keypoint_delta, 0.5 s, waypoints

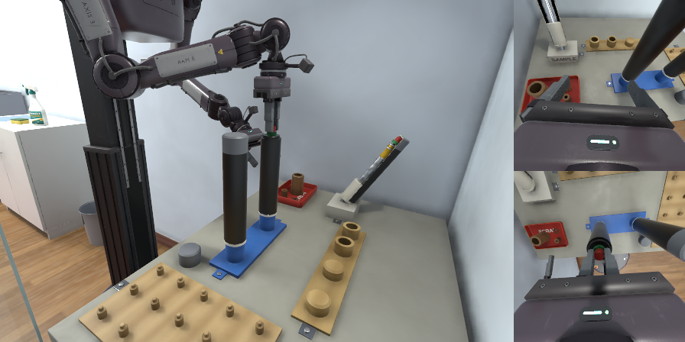R 42 115 660, 2 100 0, -52 1 -85, 18. L 38 249 808, 61 57 -54, -66 0 -75, 110. Base. Camera 420, 1 34 94, 100 -3 0

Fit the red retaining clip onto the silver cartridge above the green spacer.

R502512500487500485505500515 L503500500497501500499501498 B500500500
